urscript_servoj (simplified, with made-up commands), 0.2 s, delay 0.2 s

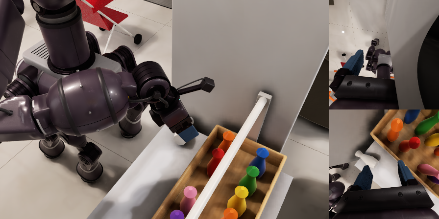R joints 62 65 -36 112 65 -69 0, 694 -219 134, 33 30 -90, 78 -62 8, 64. L joints 109 61 -63 131 97 -95 96, 523 86 297, 0 0 -100, 0 -100 0, 94. Torso joints 117. Camera 927 -657 731, -37 56 -74, 84 54 -1
right: servoj([1.0811, 1.1351, -0.6272, 1.9479, 1.1336, -1.2047, -0.0027])
right: rq_move(82)
left: servoj([1.8965, 1.0598, -1.0997, 2.2921, 1.6960, -1.6539, 1.6697])
left: rq_move(0)
set_torso([0.117])

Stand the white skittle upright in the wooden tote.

right: servoj([1.1297, 1.1092, -0.6967, 1.9037, 1.2453, -1.2488, -0.2993])
